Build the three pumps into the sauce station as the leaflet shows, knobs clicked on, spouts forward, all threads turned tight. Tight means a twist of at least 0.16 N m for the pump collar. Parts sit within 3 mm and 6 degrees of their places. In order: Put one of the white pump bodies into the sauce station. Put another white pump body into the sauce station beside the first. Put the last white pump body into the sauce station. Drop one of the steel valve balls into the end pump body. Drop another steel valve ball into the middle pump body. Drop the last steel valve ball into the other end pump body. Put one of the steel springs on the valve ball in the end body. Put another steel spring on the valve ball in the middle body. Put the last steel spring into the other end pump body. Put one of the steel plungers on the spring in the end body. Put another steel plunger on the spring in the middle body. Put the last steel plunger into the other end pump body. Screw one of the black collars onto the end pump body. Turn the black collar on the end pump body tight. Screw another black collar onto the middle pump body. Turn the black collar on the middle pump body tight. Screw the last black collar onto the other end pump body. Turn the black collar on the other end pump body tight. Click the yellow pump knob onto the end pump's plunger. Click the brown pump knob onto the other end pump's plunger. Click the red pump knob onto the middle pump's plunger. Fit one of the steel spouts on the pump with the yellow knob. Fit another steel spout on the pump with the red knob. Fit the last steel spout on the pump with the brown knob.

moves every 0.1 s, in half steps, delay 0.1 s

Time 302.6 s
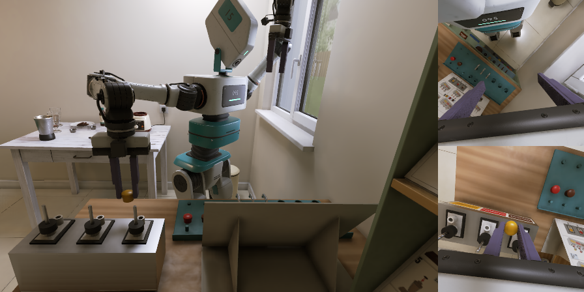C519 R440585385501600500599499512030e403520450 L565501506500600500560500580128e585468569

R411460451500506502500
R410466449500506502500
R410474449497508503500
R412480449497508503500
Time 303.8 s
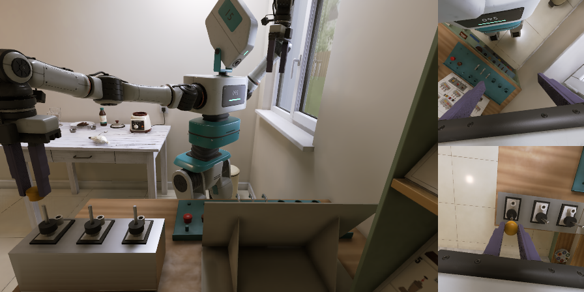C519 R401572364500600500600500501030e414522435 L565501505500600500560500580128e585468569

R501512506
R501524515
R499526514
R500524510
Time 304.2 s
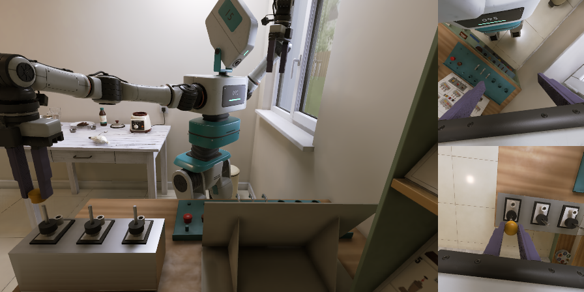C519 R401575365499600500600501501030e412521438 L565501505500600500560500580128e585468569

R501522506500500498500
R501522502
R500520500
R500516500
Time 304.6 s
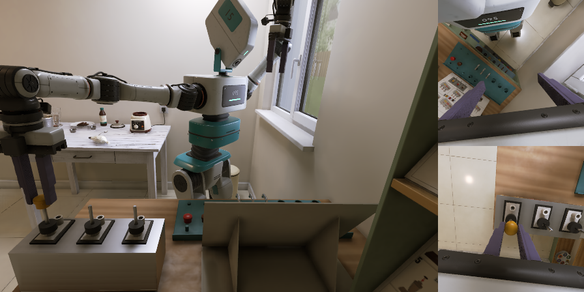C519 R401580366500600500600500501030e410522440 L565501505500600500560500580128e585468569

R500508500
R500506500
hold
hold
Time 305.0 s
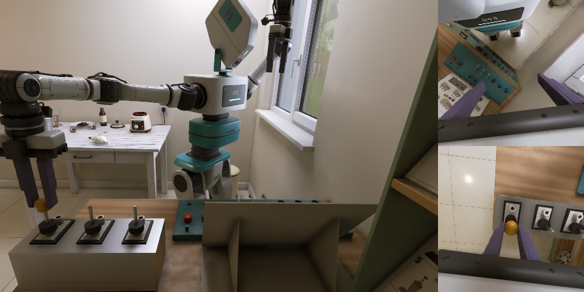C519 R401581367500600500600500501030e409522441 L565501506500600500560500580128e585468569

R500512498
R500518498
R499522498
R499524498
R500526498
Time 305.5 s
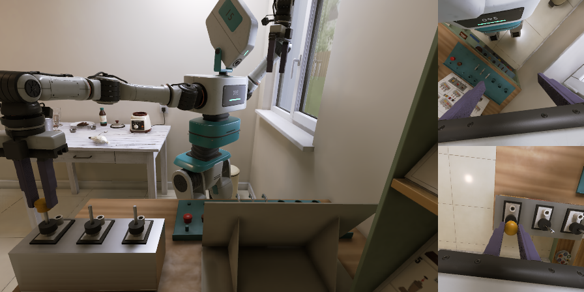C519 R401582367500600499600500501030e409522441 L565501506500600500560500580128e585468569

hold
R501518496
R499512496
R500508498
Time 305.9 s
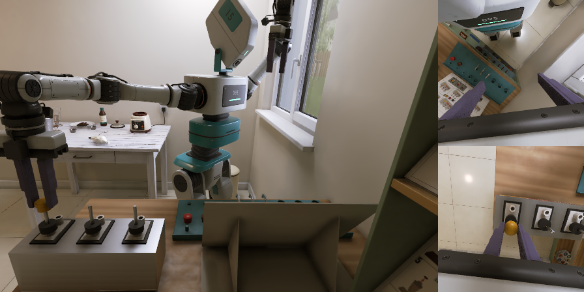C519 R401582367500600499600500501030e409522441 L565501506500600500560500580128e585468569

R500504498
hold
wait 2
R500502500
R500502500500500500521
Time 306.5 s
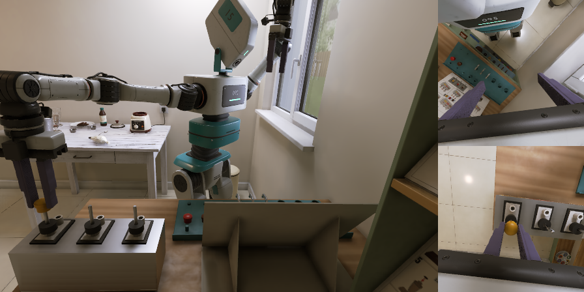C519 R401582366500600500600500501030e409522441 L565501506500600500560500580128e585468569

hold
hold
hold
R500500498
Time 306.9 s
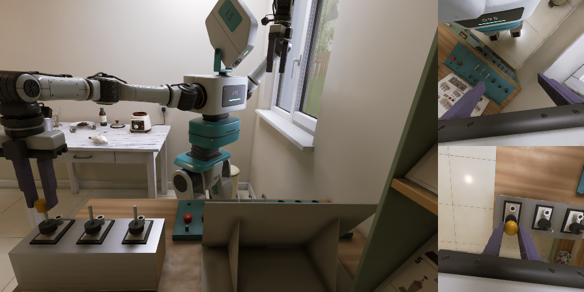C519 R401582367500600500600500501043e409522441 L565501506500600500560500580128e585468569

hold
hold
hold
R500482500
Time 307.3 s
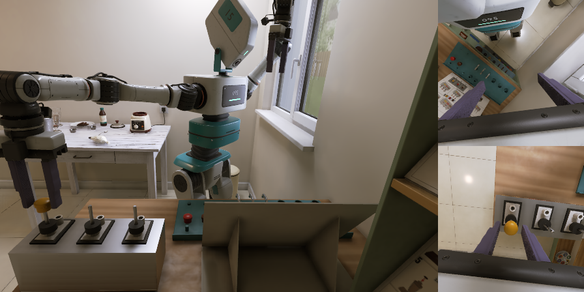C519 R401582366500600500600500501051e409522441 L565501506500600500560500580128e585468569

R505464503
R527458517500498500500
R552464531500496500500
R572484542500496500500
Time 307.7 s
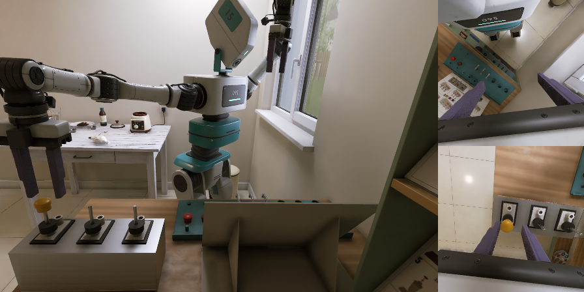C519 R405575369500600500600500502051e408521442 L565501505500600500560500580128e585468569

R585508550500496500500
R588530552502494499500
R584544552502494499500
R583550549500496498500
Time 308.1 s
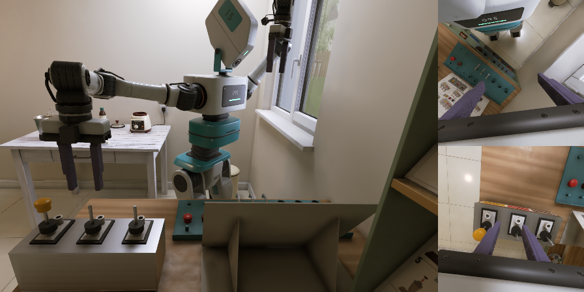C519 R422577379499600500600501506051e403519450 L565501506500600500560500580128e585468569

R585552550500496498500
R583552549502494499500e494512507
R583552549503494497500
R583550547501496496500
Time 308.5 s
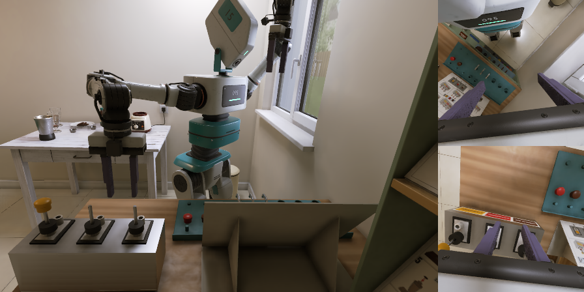C519 R440588390499600499599501510051e401520454 L565501506500600500560500580128e585468569

R581550549500496498500
R583550549500494498500
R583550549500494498500
R581550549502494500500
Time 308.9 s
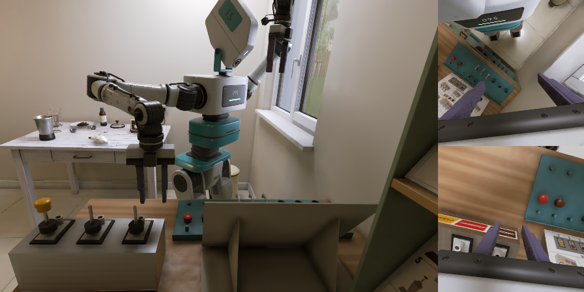C519 R458599401500600499599500514051e402521451 L565501506500600500560500580128e585468569

R581550549
R581550547500496498500
R581550547500494498500
R581548549500494498500
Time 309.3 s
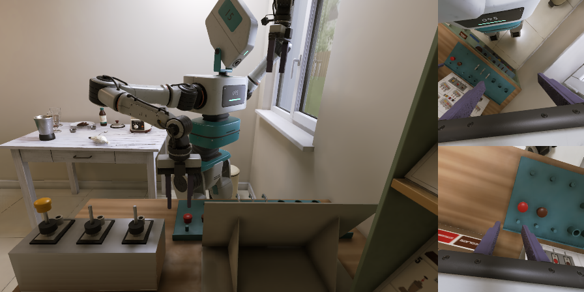C519 R476610411499600500599501517051e409523441 L565501505500600500560500580128e585468569

R577546546500496498500
R565540539500496498500
R550530531
R532520520500498500500
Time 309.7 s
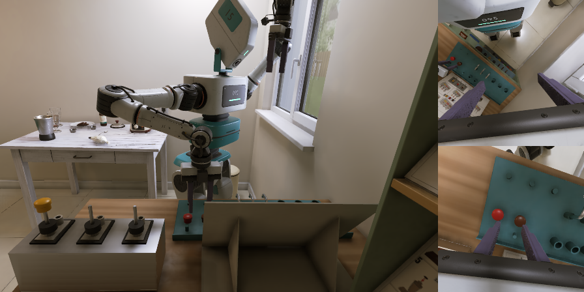C519 R491620420500600500598500520051e419529430 L565501505500600500560500580128e585468569

R520512511
R509506504
hold
hold
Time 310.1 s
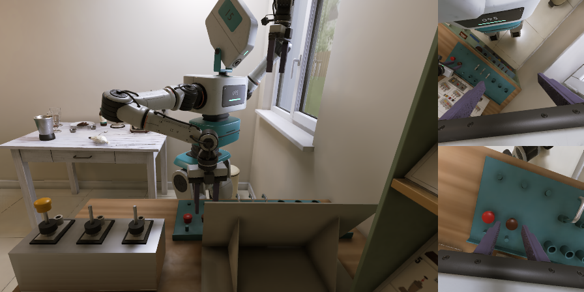C519 R495622423500600500598500521051e424532427 L565501505500600500560500580128e585468569

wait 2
R502510500
R504522501
R504530501
R502532500
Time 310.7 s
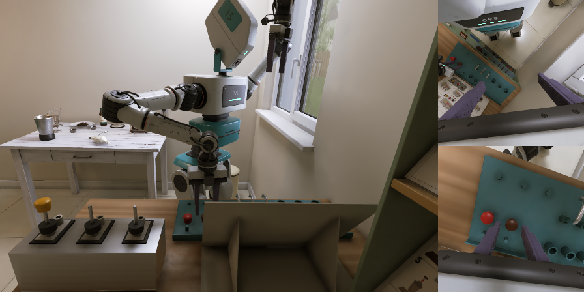C519 R496625423500600500598500521051e425532426 L565501506500600500560500580128e585468569

R500524500
R499516498
hold
R502502500
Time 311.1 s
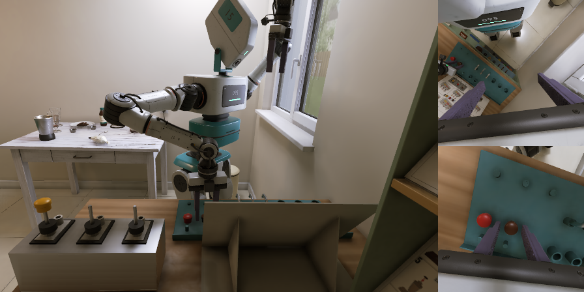C519 R496630423500600500598500521051e426534425 L565501505500600500560500580128e585468569

R502500500500498500460
R500500500500500500460
R500500500500500500460
R500500500500500500460
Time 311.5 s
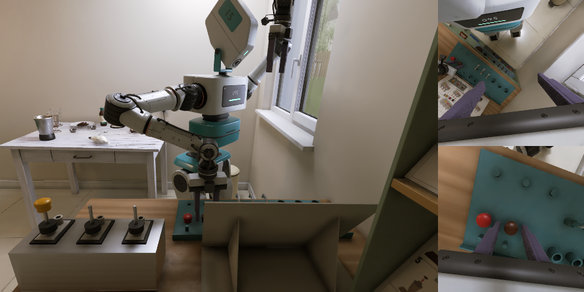C519 R496630423500600500598500521045e427534425 L565501505500600500560500580128e585468569

R500500500500500500490
R500500500500500500490
R500500500500500500490
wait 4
R500480500
R497460495
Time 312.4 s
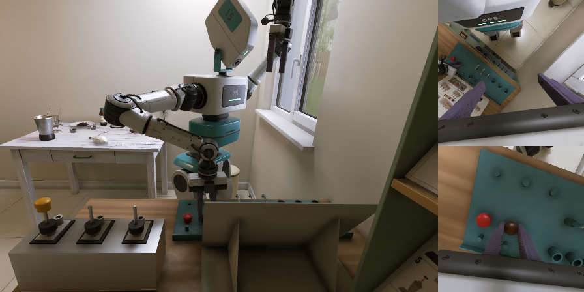C519 R496630423500600500598500521031e427534425 L565501505500600500560500580128e585468569

R486442482500502500500
R475430467500504500500
R463428450500506500500
R452432437500506500500e459484531
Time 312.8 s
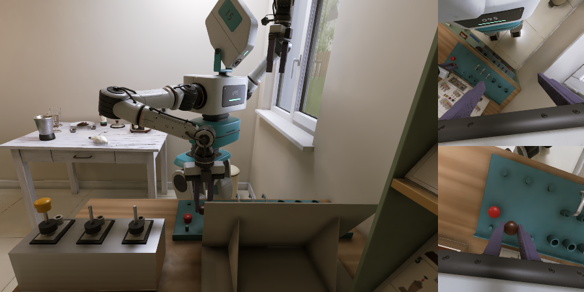C519 R492616417500600500598500520031e421530428 L565501506500600500560500580128e585468569

R449434432500506500500
R449434430500508500500
R447434429500508502500
R449432432500506502500
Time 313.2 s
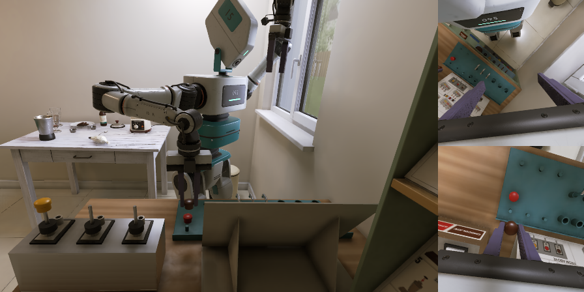C519 R481602402501600500599499514031e414527435 L565501505500600500560500580128e585468569

R449432432500506502500
R449434430500508502500
R449434430500508502500
R449434430500506502500
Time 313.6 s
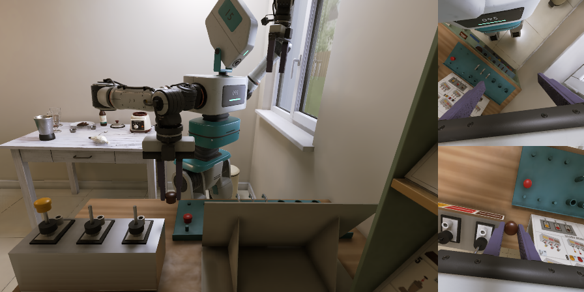C519 R470587387500600501600500509031e413526436 L565501506500600500560500580128e585468569

R447440429498506501500
R447448429498508501500
R454464437500508502500
R461482447500506502500
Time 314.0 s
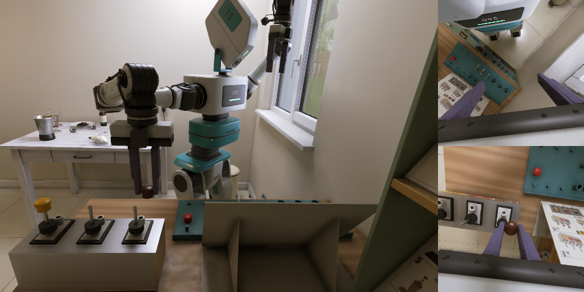C519 R458574372501600501600499504031e417527433 L565501506500600500560500580128e585468569

R475494461
R485496476498502501500
R492498490
hold
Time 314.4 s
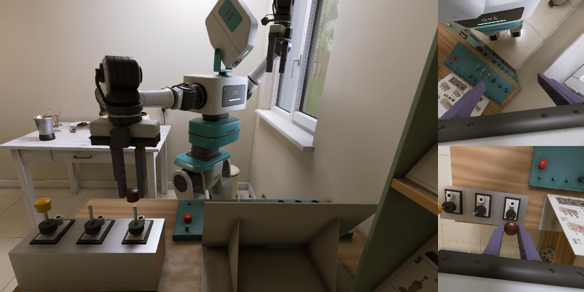C519 R453572365500600501600500501031e421528429 L565501505500600500560500580128e585468569

hold
hold
R501514506
R501524515
